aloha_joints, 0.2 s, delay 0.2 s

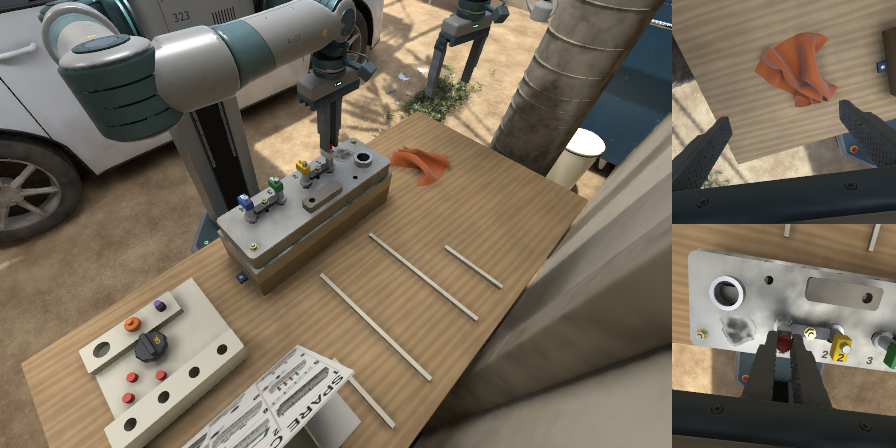R joints 100 11 -90 108 100 -89 97, 486 52 1020, 0 -1 -100, 0 -100 1, 16. L joints 101 68 -90 105 97 -99 28, 544 448 1040, 0 0 -100, -18 -98 0, 128. Torso joints 693. Base. Camera 918 -356 1482, -43 43 -79, 70 72 1
[1.763, 1.186, -1.565, 1.841, 1.686, -1.727, 0.480, 1.00, 1.749, 0.188, -1.572, 1.882, 1.746, -1.553, 1.693, 0.12, 0.693, 0.000, 0.000, 0.000]

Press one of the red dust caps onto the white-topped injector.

[1.762, 1.185, -1.565, 1.838, 1.685, -1.726, 0.479, 1.00, 1.743, 0.188, -1.575, 1.881, 1.743, -1.552, 1.691, 0.00, 0.692, 0.000, 0.000, 0.000]
